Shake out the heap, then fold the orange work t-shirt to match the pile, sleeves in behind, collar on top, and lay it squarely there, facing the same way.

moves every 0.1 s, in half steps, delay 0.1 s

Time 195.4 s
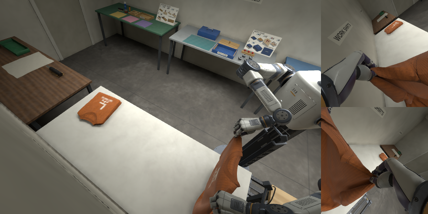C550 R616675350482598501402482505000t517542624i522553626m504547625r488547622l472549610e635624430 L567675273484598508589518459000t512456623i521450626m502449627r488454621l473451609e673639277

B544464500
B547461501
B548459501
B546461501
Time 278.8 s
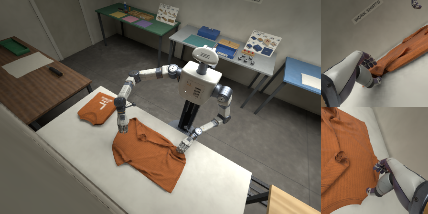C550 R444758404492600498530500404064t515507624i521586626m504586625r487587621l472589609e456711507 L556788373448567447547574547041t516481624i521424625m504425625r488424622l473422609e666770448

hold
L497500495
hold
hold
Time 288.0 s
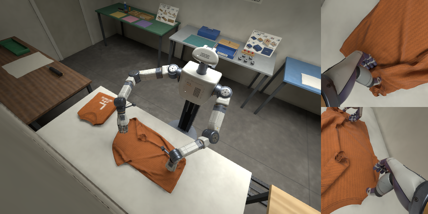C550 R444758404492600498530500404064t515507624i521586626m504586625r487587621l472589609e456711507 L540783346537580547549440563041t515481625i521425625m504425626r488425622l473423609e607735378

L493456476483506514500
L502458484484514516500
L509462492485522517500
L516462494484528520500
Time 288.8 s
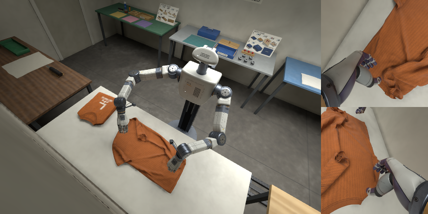C550 R444758404492600497530500404064t515507624i521586626m504586625r487587621l472589609e456711507 L542768339525594521574467559041t515481625i521425625m504425626r488425622l473423609e621736375

L542472491486532519500
L546476493486530519500
L549480494487528516500
L550484496487526516500
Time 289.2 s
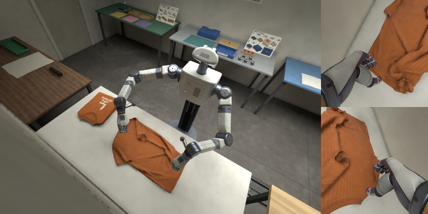C550 R444758404492600497530500404064t515507624i521586626m504586625r487587621l472589609e456711507 L549763337516598506588483544041t515481625i521425625m504425626r488425622l473423609e634737374

L551488497488526515500
L550490500490524514500
L546494501491520511500
L540496499492516510500
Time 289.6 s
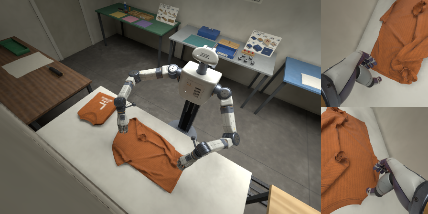C550 R444758404492600497530500404064t515507624i521586626m504586625r487587621l472589609e456711507 L559760336507600495596495528041t515481625i521425625m504425626r488425622l473423609e648738377

L526498499
hold
L501500502500502500500
L498500501
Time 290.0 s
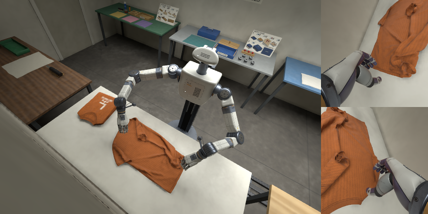C550 R444758405492600497530500404064t515507624i521586626m504586625r487587621l472589609e456711507 L564759336502600491598500521041t515481625i521425625m504425626r488425622l473423609e656738379

hold
hold
R494498494500506500500t500511500i500489500m500489500r500489500l500489500 L485498496500490500500t500498499i500502500m500502499r500502500l500501500
R487496487502514499500i500496500m500497500r500494500l500494500 L470496491500482500500
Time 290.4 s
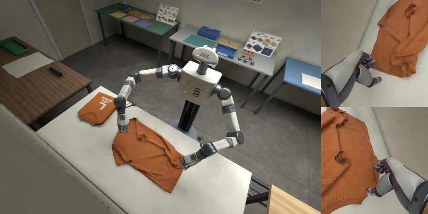C550 R444758405492600497530500404064t515507624i521586626m504586625r487587621l472589609e456711507 L564759336502600491598500521041t515481625i521425625m504425626r488425622l473423609e655738378

R478494481502520499500t500504500i500498500m500497500l500497500 L456494488501476502500t500499500m500501500
R474492479501524497500t500503500i500496500m500496500r500496500l500497500 L450492486501472502500
R475490476501526497500t500510499i500492499m500495499 L442492486501468502500
R472490476502528496500t502525495i500485498m500493499 L440488485498464501500
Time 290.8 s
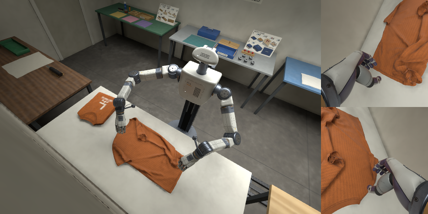C550 R441757401493600499518501402050t515515624i521580626m504580625r487580621l472581609e456711504 L557758334502600492594501535037t515479625i521427625m504427625r488427622l473424609e648739377

R471490474502530496500t500503500i500497500m500498500 L434488484498462501500
R468490473502532496500t499492502i500504501 L430488482498460501500
R467490472502534499500 L427488481498458501500
R466490470503534498500 L427488481499458503500
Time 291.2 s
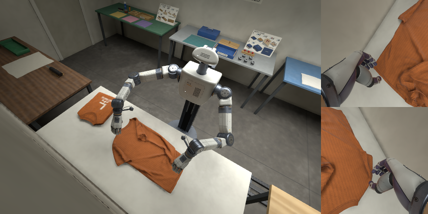C550 R435755396496600502498502400034t515525624i521572625m504575625r487576622l473578609e456710499 L544756331503600493582501557037t515479625i521427625m504427625r488427622l473424609e634739376

R466488470503534498500t500498500e503486462 L427488481499458503500
R464486471502534496500e504486459 L426488479499458503500
R466488470501534497500e504488456 L427488481498458501500
R467490472501532497500e505488453 L428488483498458501500
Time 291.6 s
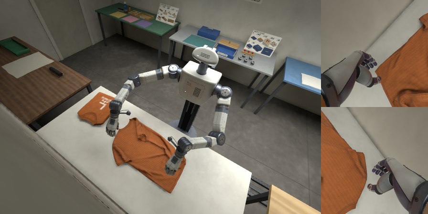C550 R429753391498600505475504403041t515519625i521575626m504575625r487576622l473578609e457708491 L530754327504600494563502578037t515479625i521427625m504427625r488427622l473424609e616736376

R468490473503532498500 L431488483500460500500
R469490475503530498500 L436490483500462500500
R473490477502526499500 L441490484498466501500
R474490479502524499500 L445492486498470501500
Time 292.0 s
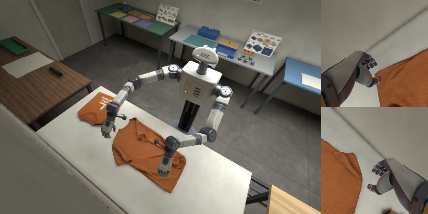C550 R422751385502600506455507411042t515519625i521575626m504575625r487576622l473578609e459706482 L517752323505600496539502592037t515479625i521427625m504427625r488427622l473424609e598728379

R478494481502522499500 L453492488498474501500e438442515
R482494483501518497500 L460492491498478501500e448440513
R489496491500512500500 L478494493498484501500e468460507
L491498497
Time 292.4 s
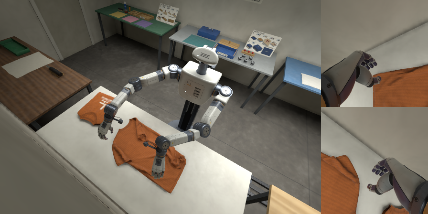C550 R418750382505600507443508419042t515519625i521575626m504575625r487576622l473578609e461704474 L507750320505600496521503598037t515479625i521427625m504427625r488427622l473424609e585717382

R500500500
hold
hold
B499500505
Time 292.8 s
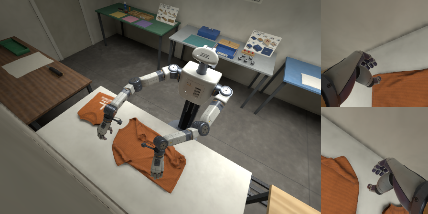C550 R417749381504600507440508420042t515519625i521575626m504575625r487576622l473578609e461704474 L506750320505600496518503598037t515479625i521427625m504427625r488427622l473424609e583715382

B499500519
B500500537
B501500550
B500500550
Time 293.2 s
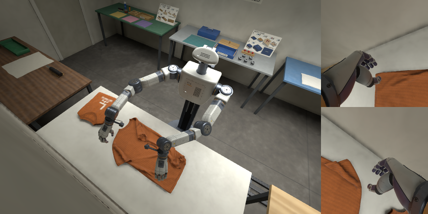C550 R423749372504600506445508417042t515519625i521575626m504575625r487576622l473578609e463704467 L515749316505600496513503599037t515479625i521427625m504427625r488427622l473424609e589715382

B499500540
B500500522
hold
hold
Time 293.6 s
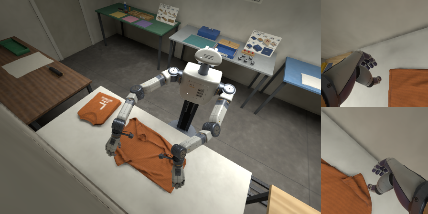C550 R440749352503600508455508411042t515519625i521575626m504575625r487576622l473578609e467704451 L538750307505600497501503600037t515479625i521427625m504427625r488427622l473424609e602715382

hold
hold
hold
hold
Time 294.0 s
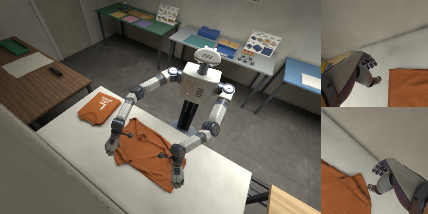C550 R438749353503600507455508411042t515519625i521575626m504575625r487576622l473578609e466704451 L536750307506600497501503600037t515479625i521427625m504427625r488427622l473424609e601715382

hold
hold
R500506500 L500506500
R500516500e500518500 L500518500e500518500
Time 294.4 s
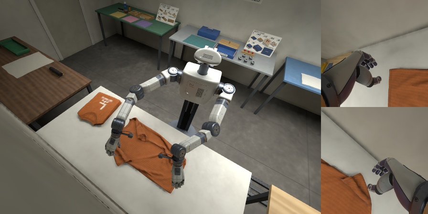C550 R439749353503600507455508411042t515519625i521575626m504575625r487576622l473578609e466704451 L536750307506600497501503600037t515479625i521427625m504427625r488427622l473424609e602715382

R500532500e500534500 L500534500e500534500
R500550500e500548500 L500548500e500548500
R499560498e500552500 L499558498e501552502
R500558500e500552500 L500558500e501552502
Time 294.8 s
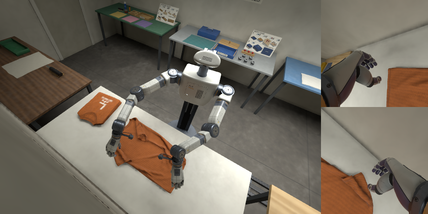C550 R439755353503600507455508411042t515519625i521575626m504575625r487576622l473578609e466710451 L537756307506600497501503600037t515479625i521427625m504427625r488427622l473424609e602721382

R500550500e500548500 L500550500e500548500
R500544500e500546500 L500546500e500546500
R500546500e500548500 L500546500e500546500
R500546500e500546500 L500546500e500546500
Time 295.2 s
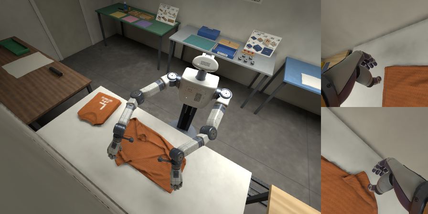C550 R439766353503600507455508411042t515519625i521575626m504575625r487576622l473578609e467719451 L537766307506600497501503600037t515479625i521427625m504427625r488427622l473424609e602731382

R500544500e500546500 L500544500e500546500
R500542500e500544500 L500542500e500544500
R500532500e498540501 L500534500e499540498
R500520500e498526501 L500520500e499526498
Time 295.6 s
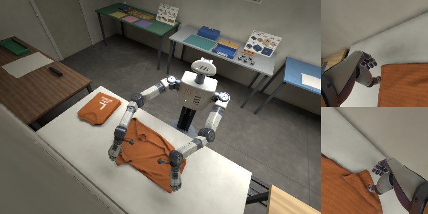C550 R439774353503600507455508411042t515519625i521575626m504575625r487576622l473578609e467728451 L537775307506600497501503600037t515479625i521427625m504427625r488427622l473424609e602739382

L500506500
hold
hold
hold
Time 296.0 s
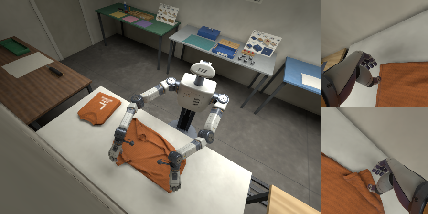C550 R439777353503600507455508411042t515519625i521575626m504575625r487576622l473578609e466731451 L537777307506600497501503600037t515479625i521427625m504427625r488427622l473424609e602743382

hold
R498510495498496501500t500503500i500498500r500498500l500498500 L498510496
R496520491497492503500t501507499i500496499m500499500 L497518493
R494530487495486504500t500501500i500498500m500498500 L495528489e494490501
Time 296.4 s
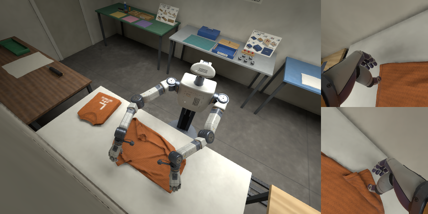C550 R439777352503600507456507411041t515519625i521575626m504575625r487576622l473578609e467732451 L537778307506600497501503600037t515479625i521427625m504427625r488427622l473424609e601743382

R494536487494484507500l500499500 L494534487e493484499
R495538489494484507500 L496538486e493484499
R496540491494484507500t500499500 L496540491e490490502
R497542493495488504500 L497538493501500502500e491494504
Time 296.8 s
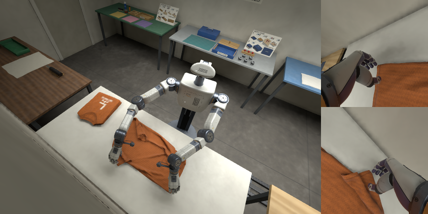C550 R437783350499600504464503407037t515521625i521573626m504573625r487574622l472576609e468735450 L536784305506600497501503600037t515479625i521427625m504427625r488427622l473424609e600740382

R498540495 L498536495e489496505
R498536496 L498534496e489498505
R499528498 L499530498e492502506
R500518500 L500518500e497504503
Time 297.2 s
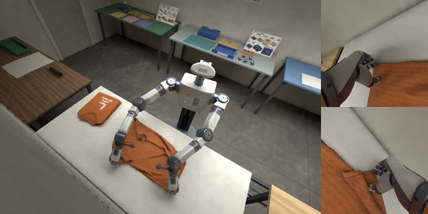C550 R437791349497600501469500405038t515521625i521573626m504573625r487574622l472576609e469738449 L535791304505600498501502600037t515479625i521427625m504427625r488427622l473424609e598739383

hold
Lt501500500
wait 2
Lm500501500
Rt500499500i500501500 Lt502501500
Rt500505500i500494500m500495500r500495500l500495500 Lt501495500i500504500m500505500r500505500l500505500
R501506502 L501510502m500505500
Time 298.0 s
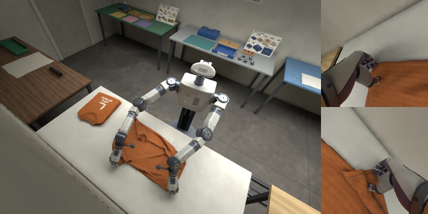C550 R437792349496600501469500405038t515521624i521573626m504573625r487574622l472576609e470739449 L535792304505600497501502600036t514479624i521427625m504427625r488427622l473424609e597739383

Rt500505500m500495500r500495500l500495500 L502510504i500504500m500505500r500505500l500505500
R500508504t500505500i500494500m500495500r500495500l500495500 L502510504t501496500i500504500m500505500r500505500l500505500e512502493
Rt500505500i500494500m500495500r500495500l500495500 L502510504t501496500i500504500m500505500r500505500l500505500e512498493
R500508504t500505500i500494500m500495500r500495500l500495500 L502510504t501496500i500504500m500505500r500505500l500505500e512500492
